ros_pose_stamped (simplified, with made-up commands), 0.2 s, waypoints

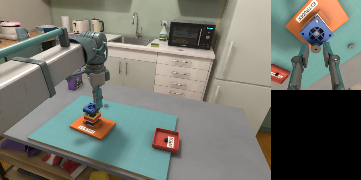R 739 6 922, 0 0 -100, 73 69 0, 28. Camera 258 -292 1271, 85 26 -47, 31 -95 4
pose: {position: {x: 0.7386, y: 0.0060, z: 0.9220}, orientation: {x: 0.397, y: 0.918, z: 0.001, w: 0.001}}
gripper: {position: 0.0279}

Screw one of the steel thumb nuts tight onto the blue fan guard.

pose: {position: {x: 0.7384, y: 0.0059, z: 0.9219}, orientation: {x: -0.121, y: 0.993, z: 0.001, w: 0.001}}
